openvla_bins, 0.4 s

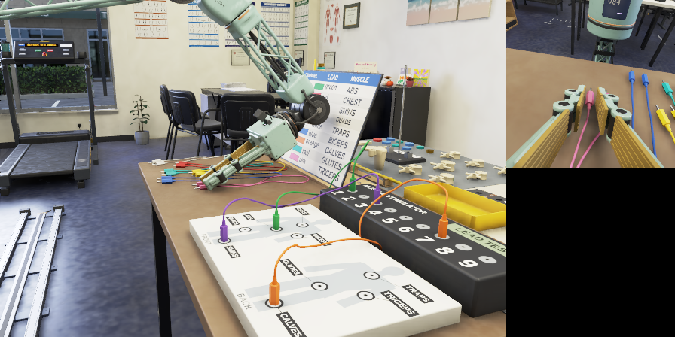R -111 28 1124, -80 58 -17, -36 -23 90, 21. Base. Camera 1117, 0 -97 -25

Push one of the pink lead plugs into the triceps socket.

128 129 128 128 128 129 15 128 128 128
